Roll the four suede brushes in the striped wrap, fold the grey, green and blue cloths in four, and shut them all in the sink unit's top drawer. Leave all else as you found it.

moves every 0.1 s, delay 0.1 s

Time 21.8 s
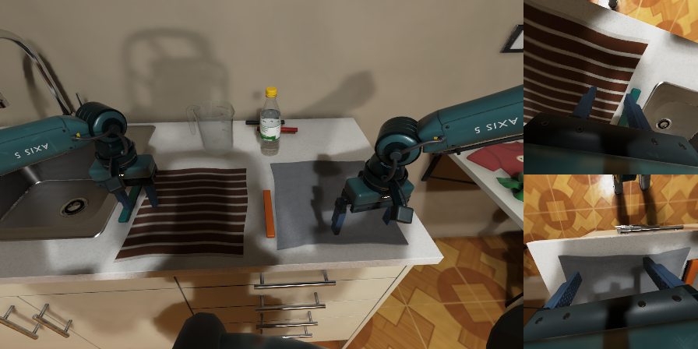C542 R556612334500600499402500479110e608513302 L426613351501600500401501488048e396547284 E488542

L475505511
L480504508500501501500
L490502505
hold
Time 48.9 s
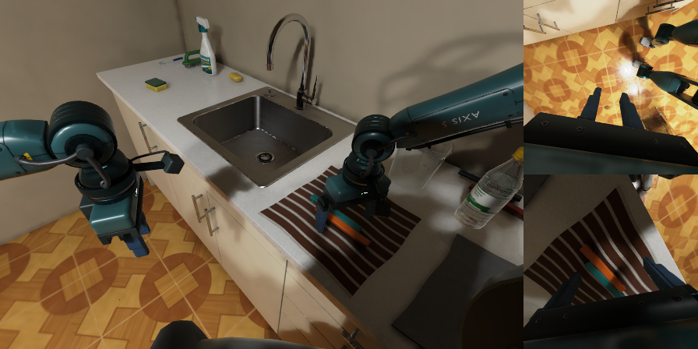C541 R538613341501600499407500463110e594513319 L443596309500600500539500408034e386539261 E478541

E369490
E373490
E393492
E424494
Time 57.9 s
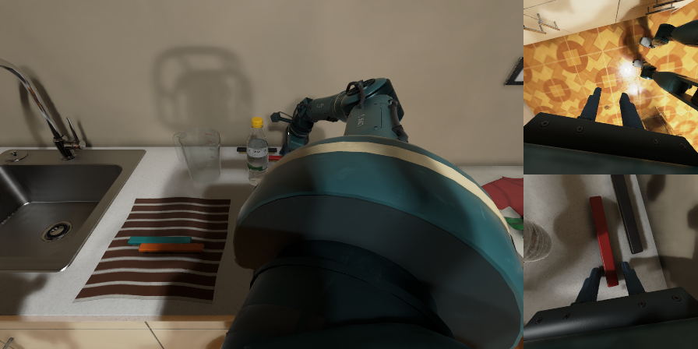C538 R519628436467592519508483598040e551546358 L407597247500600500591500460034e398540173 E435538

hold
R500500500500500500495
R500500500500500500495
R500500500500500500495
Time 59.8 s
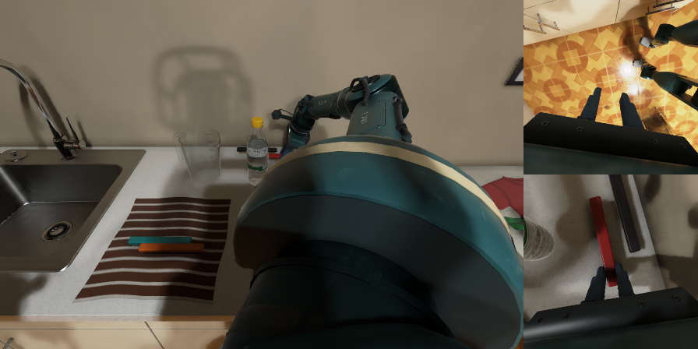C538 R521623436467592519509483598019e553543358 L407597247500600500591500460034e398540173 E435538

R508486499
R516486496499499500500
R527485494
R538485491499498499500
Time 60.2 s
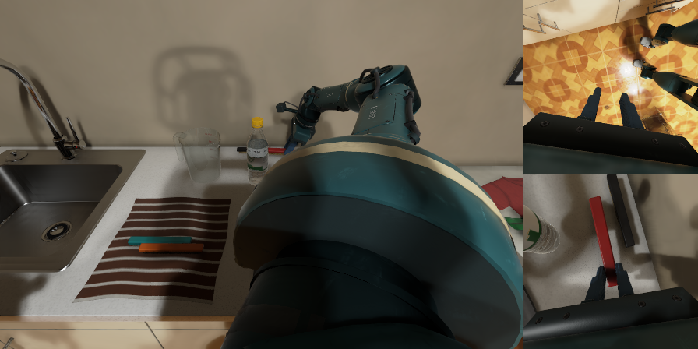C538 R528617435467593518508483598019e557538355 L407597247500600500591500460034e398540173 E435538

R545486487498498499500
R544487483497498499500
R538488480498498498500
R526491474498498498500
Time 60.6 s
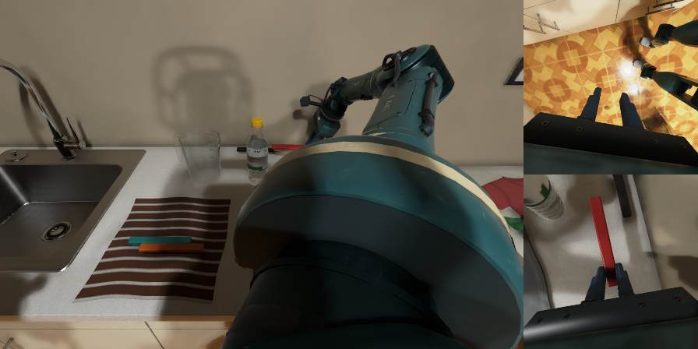C538 R545611429468594515505486599019e564529350 L407597247500600500591500460034e398540173 E435538

R513494469497498498500
R505495462496498498500
R500496455496498498500
R497496450496499498500
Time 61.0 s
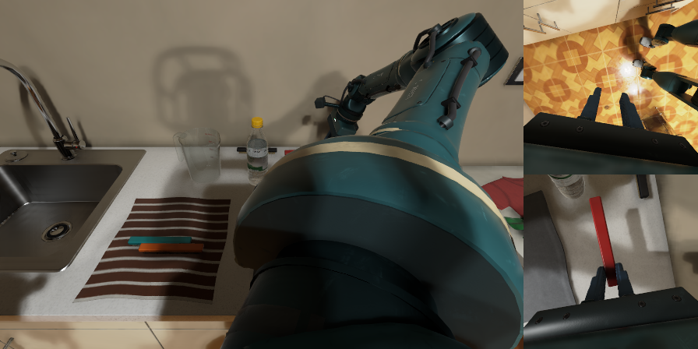C538 R550609414471595510501490599019e571517341 L407597247500600500591500460034e398540173 E435538

R496497450496499498500
R493498457497499498500e506478479
R489499463497499499500
R483500467
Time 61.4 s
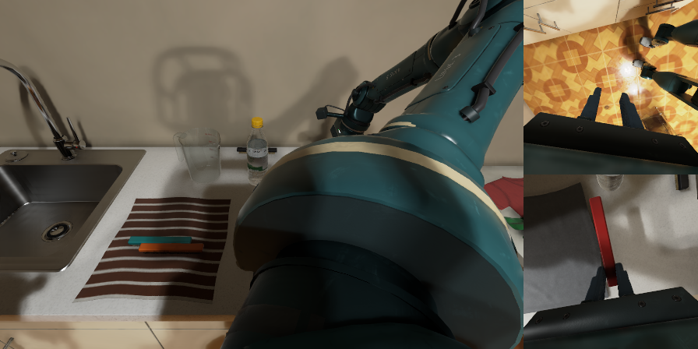C538 R548607393474596506500494600019e574506331 L407597247500600500591500460034e398540173 E435538

R477500470498500501500
R471500472498500502500
R466500473498500503500
R461500473498500503500
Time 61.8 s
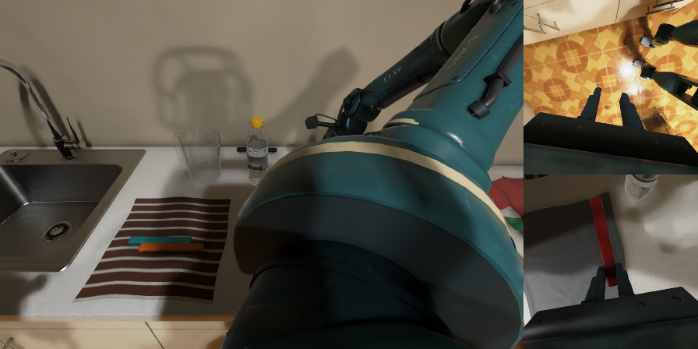C538 R537607380472596503500497600019e571500329 L407597247500600500591500460034e398540173 E435538

R458499474498500503500
R455499476499499503500
R454499477499499503500
R454500479499500503500
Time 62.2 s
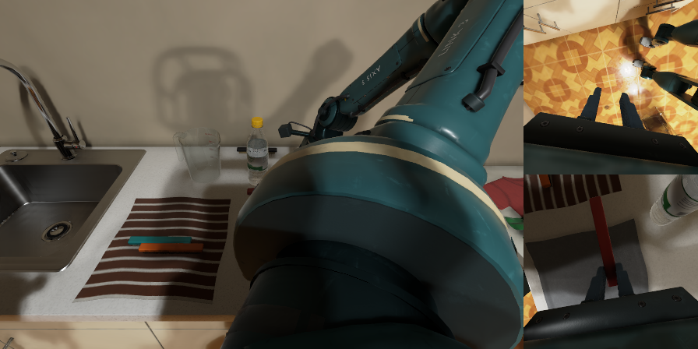C538 R516607367468595501499499600019e564495331 L407597247500600500591500460034e398540173 E435538

R455500481499500503500
R459500483
R460500485
R459502486
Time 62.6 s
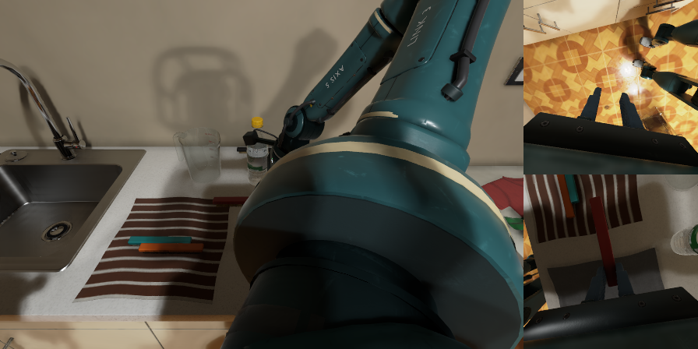C538 R497607359466594500499500600019e550492338 L407597247500600500591500460034e398540173 E435538

R457504487
R456505487
R457506487500500501500
R457508488
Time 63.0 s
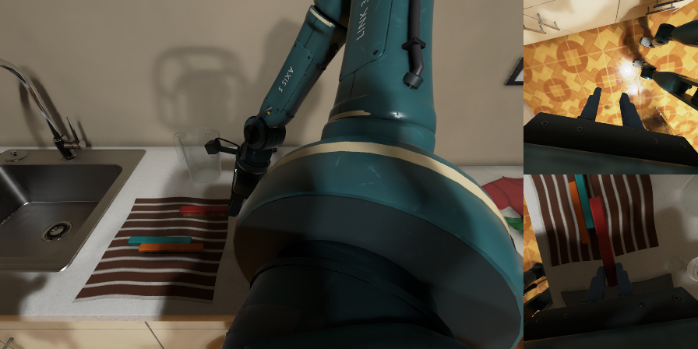C538 R478610352466594500499500600019e528490343 L407597247500600500591500460034e398540173 E435538

R459508490
R463507491
R467506492500500501500
R473505493
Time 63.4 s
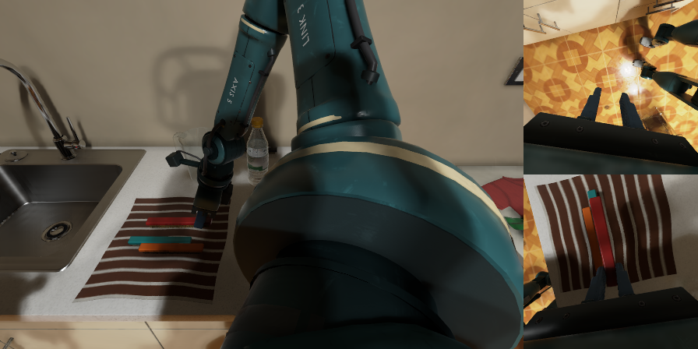C538 R462613348466594500500500600019e509492343 L407597247500600500591500460034e398540173 E435538

R480504495
R490502498
R497500500
hold
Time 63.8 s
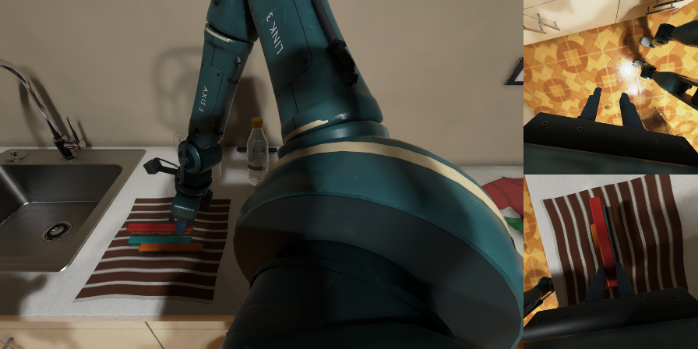C538 R456615346466594500500500600019e503493342 L407597247500600500591500460034e398540173 E435538

hold
R498502501
R495505501
R493508501
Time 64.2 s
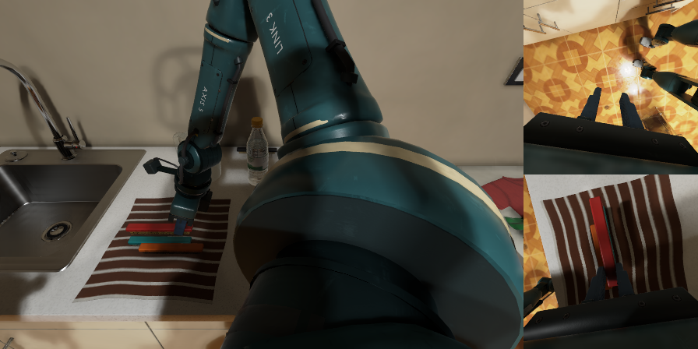C538 R455615347466594500500500600019e502494343 L407597247500600500591500460034e398540173 E435538

R493509502
R495508502
R498506500
R499506500
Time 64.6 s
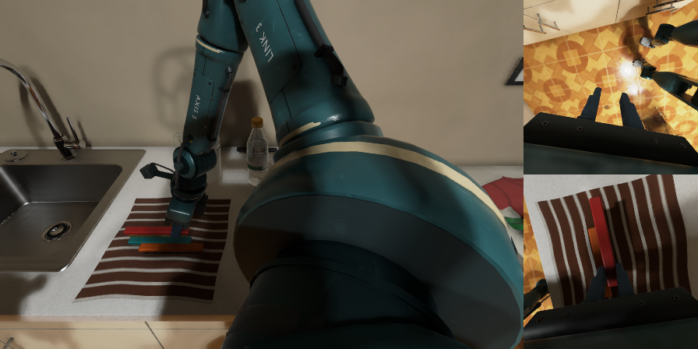C538 R453619347466594500500500600019e498497344 L407597247500600500591500460034e398540173 E435538

R500505500
R500505500
R500504500
hold
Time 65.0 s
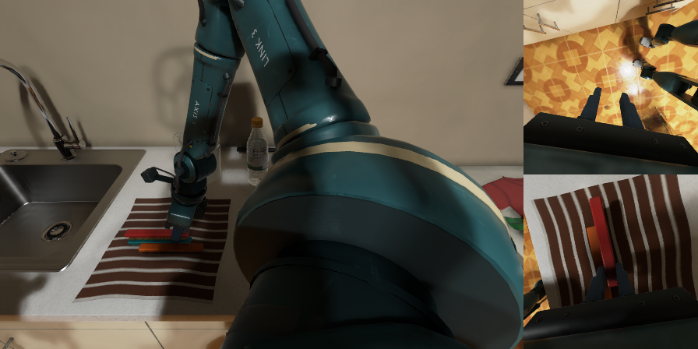C538 R453621347466594500500500600019e497499345 L407597247500600500591500460034e398540173 E435538

hold
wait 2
R500501500
R500502500
R500502499
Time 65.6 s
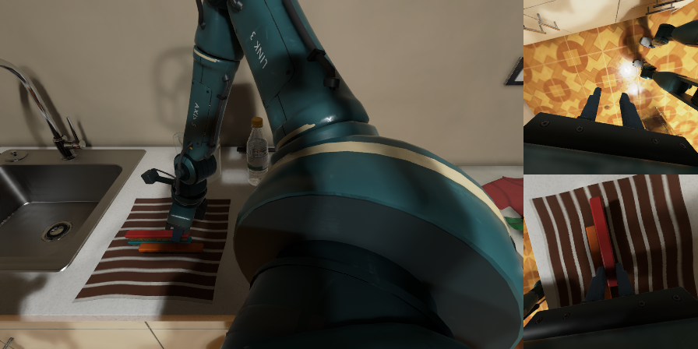C538 R453622347466594500500500600019e497499345 L407597247500600500591500460034e398540173 E435538

R500502499
hold
R500501500
R500501500500500500504
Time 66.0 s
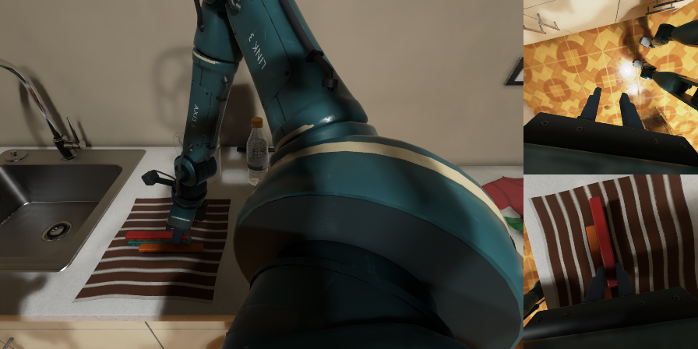C538 R453622347465594500500500600019e496499345 L407597247500600500591500460034e398540173 E435538

hold
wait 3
R500501500500500500515
hold
hold
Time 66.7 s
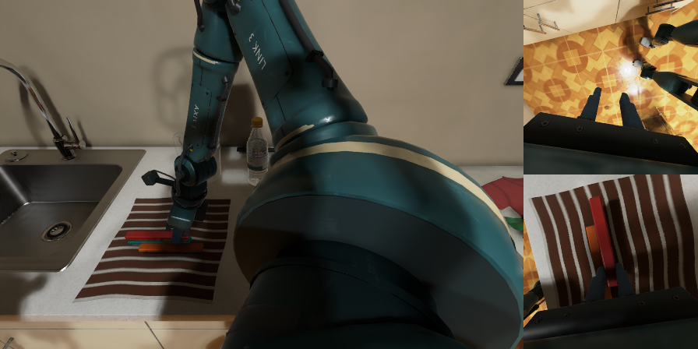C538 R453622347465594500500500600025e496500345 L407597247500600500591500460034e398540173 E435538

hold
hold
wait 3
Re504501502
hold
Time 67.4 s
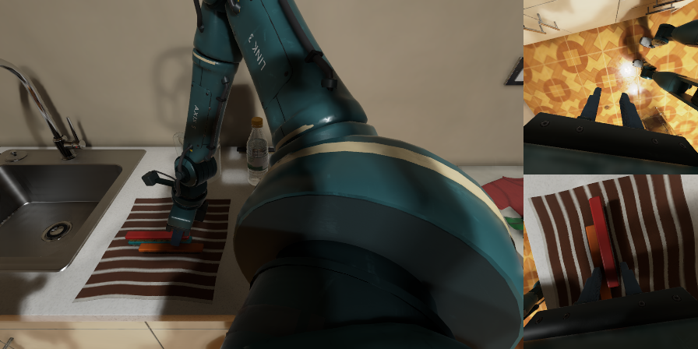C538 R453623347465594500500500600034e497500346 L407597247500600500591500460034e398540173 E435538

R501498500
R502493500
R503489500
R503490500
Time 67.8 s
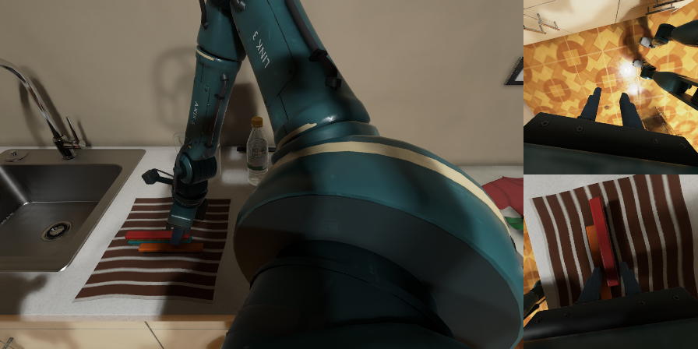C538 R454620347465594500500500600034e499497345 L407597247500600500591500460034e398540173 E435538

R502492500
R502493500500500499500
R502493500
R502493500
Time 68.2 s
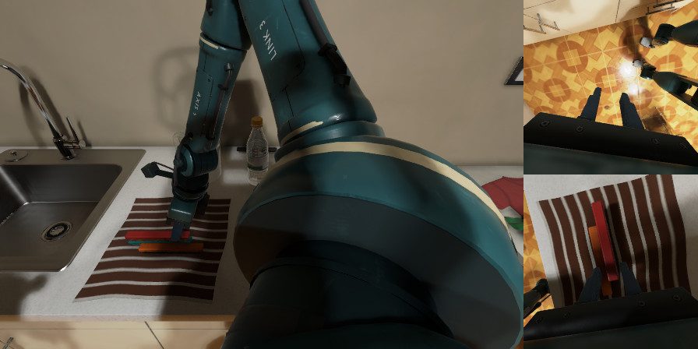C538 R454617347466594500500500600034e501494343 L407597247500600500591500460034e398540173 E435538

R503494501
R503494501500500501500
R503494500
R503493500
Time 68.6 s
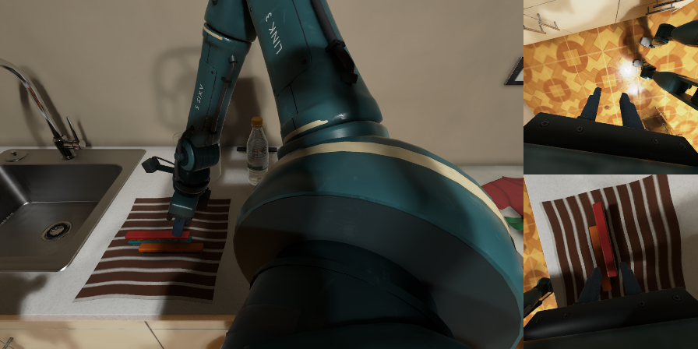C538 R456613347465594500500500600034e504492342 L407597247500600500591500460034e398540173 E435538

R508492501
R517491504500500499500
R528491507e533494502
R537491510e545496503
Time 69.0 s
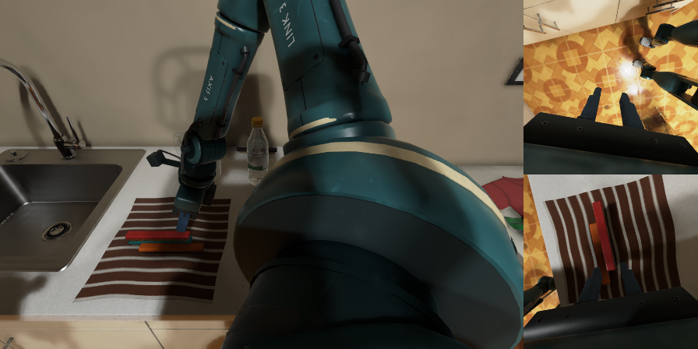C538 R461610348466594500500500600034e513489342 L407597247500600500591500460034e398540173 E435538

R546492513e555498500
R549493513e557500496
R551494514
R551495516
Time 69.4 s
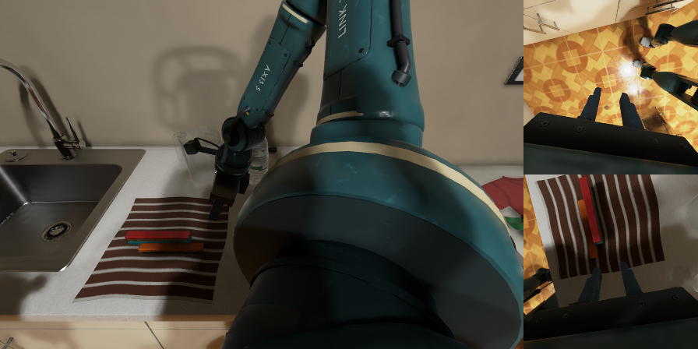C538 R481606354465594500500500600034e539490340 L407597247500600500591500460034e398540173 E435538

R549497516
R546499516
R545500517501500499500
R547500520502500498500
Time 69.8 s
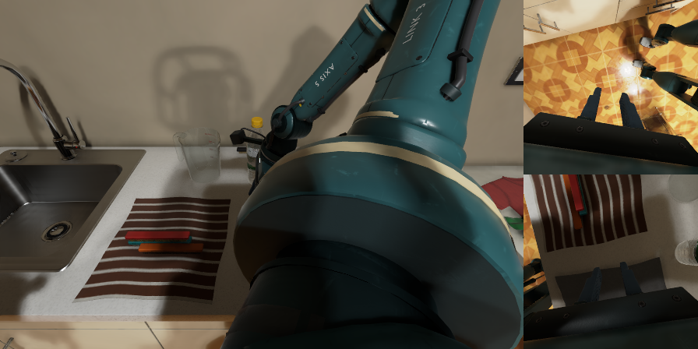C538 R502605361465594500499500600034e560495333 L407597247500600500591500460034e398540173 E435538

R548500524502500497500
R548501527502501497500
R547501529503501497500
R545501530504500496500
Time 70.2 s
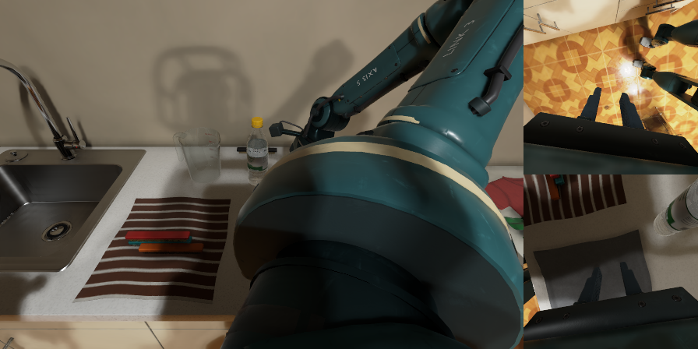C538 R522606372468595503500497600034e572499328 L407597247500600500591500460034e398540173 E435538

R541501533505500496500
R533502533505500497500
R524502533505500497500
R515501532505501497500
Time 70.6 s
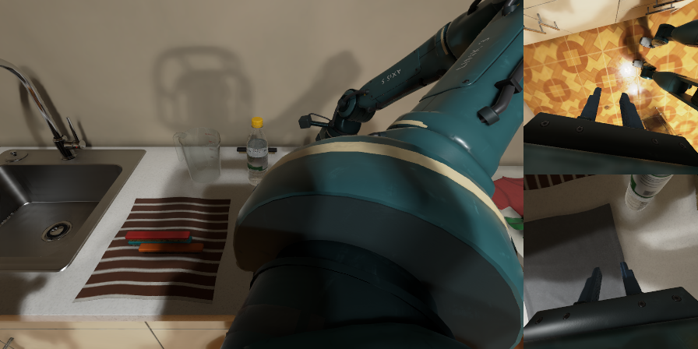C538 R540606388473596510499489599034e575505329 L407597247500600500591500460034e398540173 E435538

R505502535506501498500
R499504540507500499500
R495507546508500500500
R493509550509500500497
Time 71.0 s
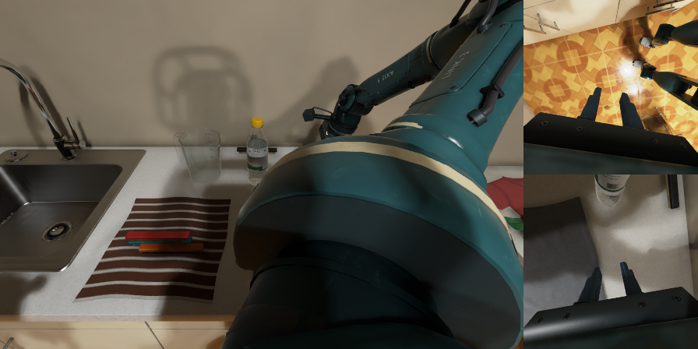C538 R541608403474595518499481598034e573512337 L407597247500600500591500460034e398540173 E435538

R493510551510500500500
R493510549509500500500
R493509542507500500500
R494508535505501499500
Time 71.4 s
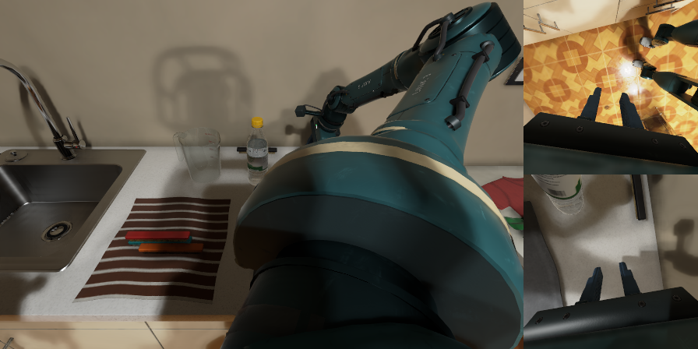C538 R537613426474591531499468595031e567524347 L407597247500600500591500460034e398540173 E435538

R492507528503501499500
R488508524502501498500
R484508520502501498500
R481507518502501498500
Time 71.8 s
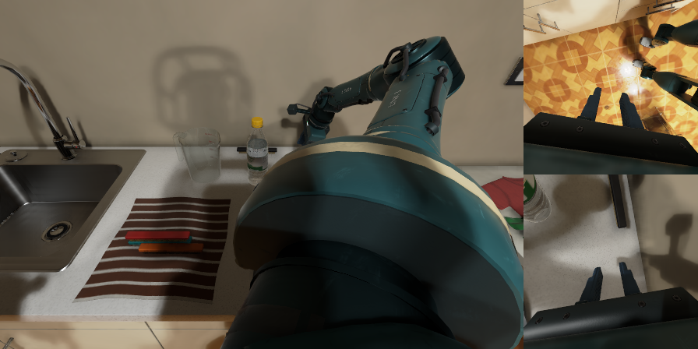C538 R533616437476591534499465594031e560533353 L407597247500600500591500460034e398540173 E435538

R479506516501501497500
R477507515501501497500
R478507513501501498500
R480505510501501498500
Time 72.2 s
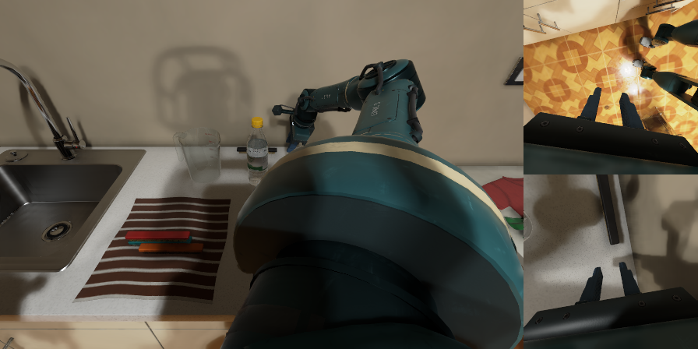C538 R523619443480591535499464593031e553542357 L407597247500600500591500460034e398540173 E435538

R483504508
R486503507501501499500
R491502505
hold
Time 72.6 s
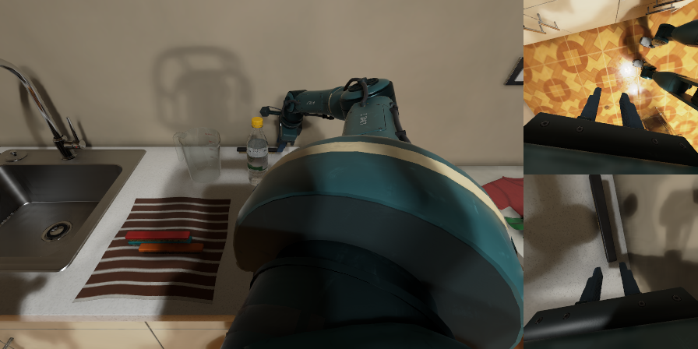C538 R516621447482591537500463593031e549547359 L407597247500600500591500460034e398540173 E435538

hold
R500500500
R497502502
R494504503
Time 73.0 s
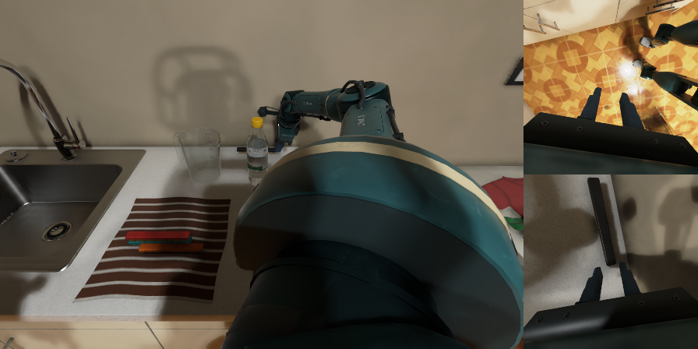C538 R515621447482591537500463593031e548548359 L407597247500600500591500460034e398540173 E435538

R493505504
R493506504
R495507503
R496507502
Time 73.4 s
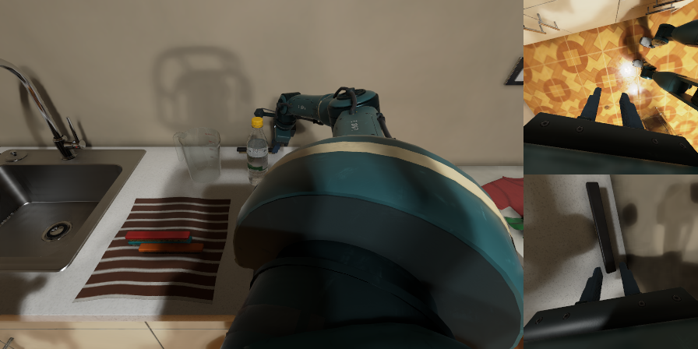C538 R512624449482591537500463593031e544552360 L407597247500600500591500460034e398540173 E435538

R498506502
R500506502
R501505502
R500505501
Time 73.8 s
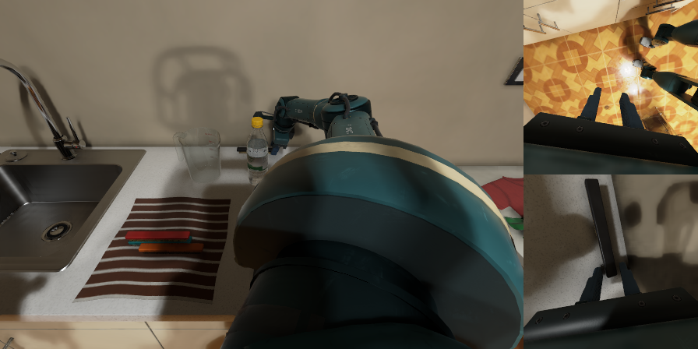C538 R512627450482591537500463593031e542554360 L407597247500600500591500460034e398540173 E435538

R499503500
hold
hold
R500501500500500500493
hold
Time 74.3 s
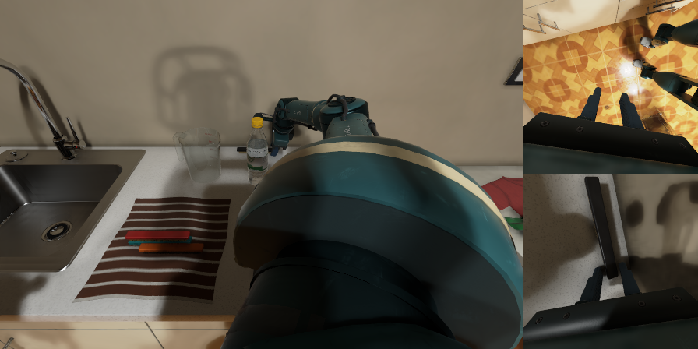C538 R512627450482591537500463593031e541555361 L407597247500600500591500460034e398540173 E435538

R500502499
R500501499500500500493
hold
R500501500
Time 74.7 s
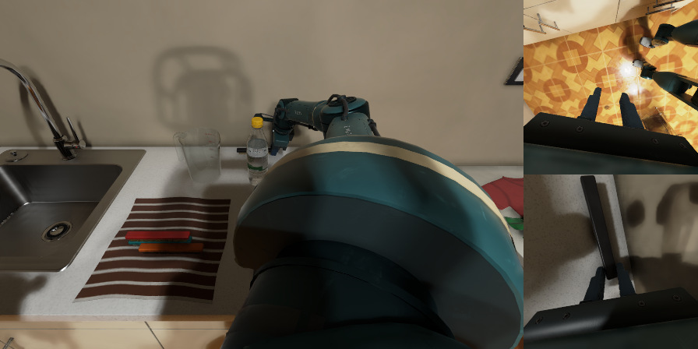C538 R512628449482591537500463593021e542555361 L407597247500600500591500460034e398540173 E435538

hold
R500501500500500500493
R500501500500500500504
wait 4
R500499500
R501497500
R501495500
R501493499
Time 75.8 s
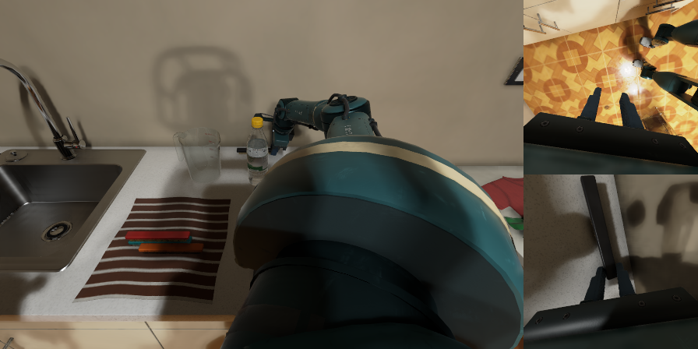C538 R512627449482591537500463593021e543554360 L407597247500600500591500460034e398540173 E435538

R501492498
R502493498
R503493498
R505494497
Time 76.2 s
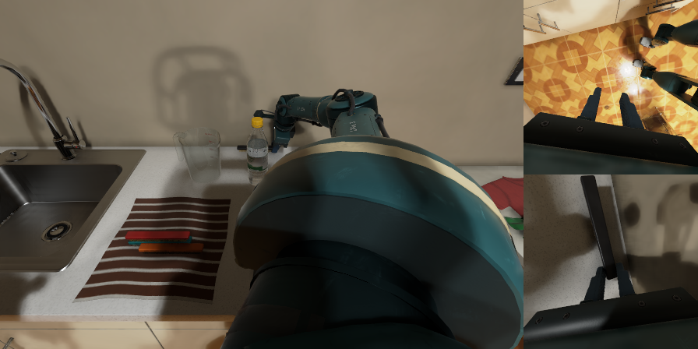C538 R513624449482591537500463593021e545551360 L407597247500600500591500460034e398540173 E435538

R509494496
R515494495
R520494494
R522495493
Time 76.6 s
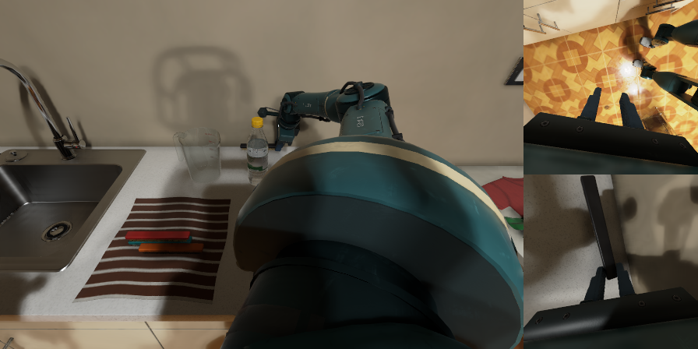C538 R518621447482591537500462593021e551545358 L407597247500600500591500460034e398540173 E435538

R523495492
R523496491
R523497489499500500500
R523497487498500500500
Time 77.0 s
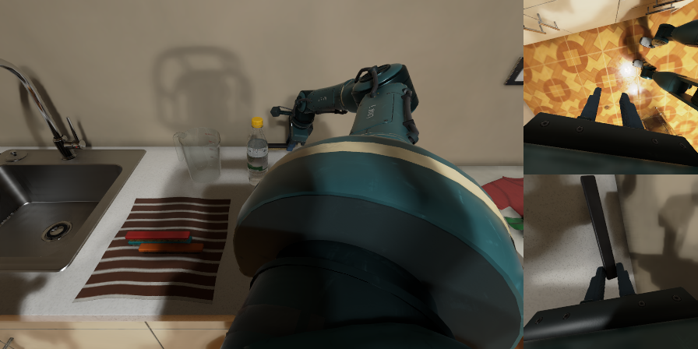C538 R528620443482591537500463593021e556537356 L407597247500600500591500460034e398540173 E435538

R525497484497500500500
R526498482496500500500
R527498481495500500500
R525498481495499500500
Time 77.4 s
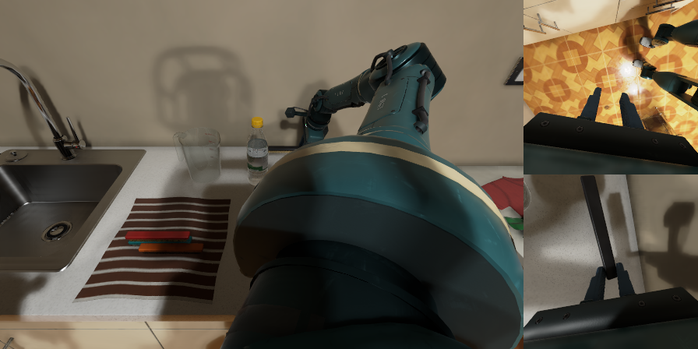C538 R541618435482593531500468595021e561530352 L407597247500600500591500460034e398540173 E435538

R523498483495500500500
R521499484495500500500
R517499487496500500500
R513499490497500500500
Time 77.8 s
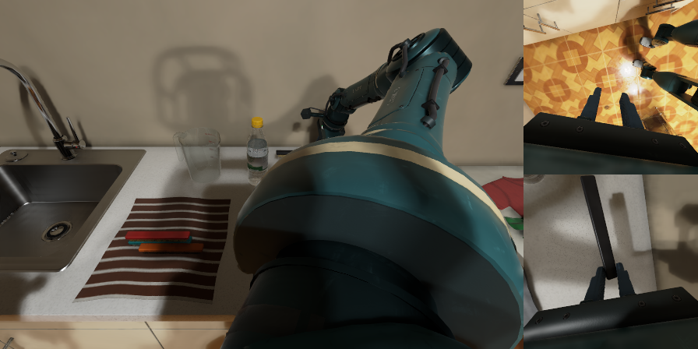C538 R550618428482595526500474597021e564527349 L407597247500600500591500460034e398540173 E435538

R507500495
R502500499
hold
hold
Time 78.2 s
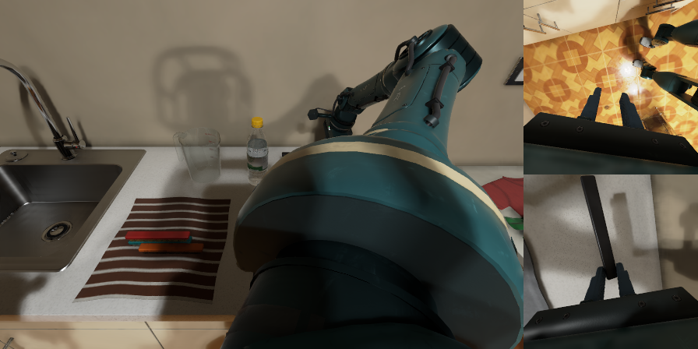C538 R552617427482596524500476597021e565526349 L407597247500600500591500460034e398540173 E435538

R500497489
R501495477
R502492467
R501491462
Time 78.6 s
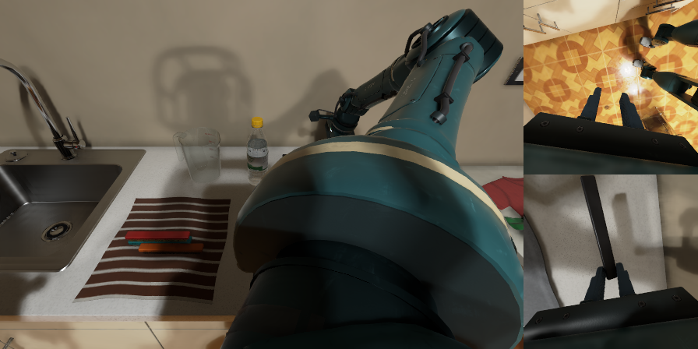C538 R553615418482595524500475597021e568518344 L407597247500600500591500460034e398540173 E435538

R501491460
R500492460
R498494463
R495495467
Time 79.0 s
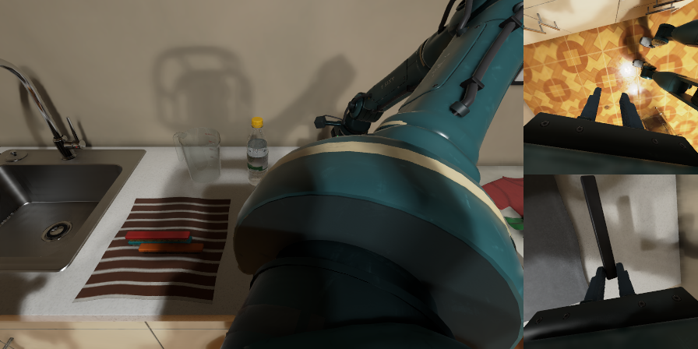C538 R552611399482595524500475597021e571506334 L407597247500600500591500460034e398540173 E435538

R489497472
R481498474500500500500
R472498475501500500500
R466498475
